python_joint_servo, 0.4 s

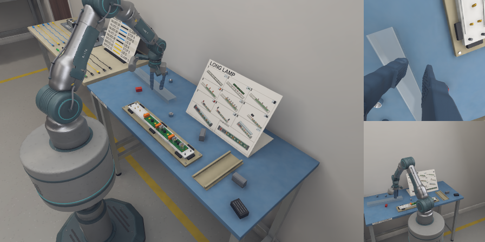R joints -9 35 104 9 44 -47, 551 111 79, -7 10 -99, -75 65 11, 32. Torso joints 200. Base. Camera -176 -889 853, 53 56 -64, 73 -68 1
arm.servo_j([-0.161, 0.614, 1.813, 0.154, 0.768, -0.813])
arm.gripper.move(0.032)
torso.move(0.200)
base.move(0.000, 0.000, 0.000)

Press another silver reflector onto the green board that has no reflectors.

arm.servo_j([-0.240, 0.775, 1.513, 0.167, 0.836, -0.458])
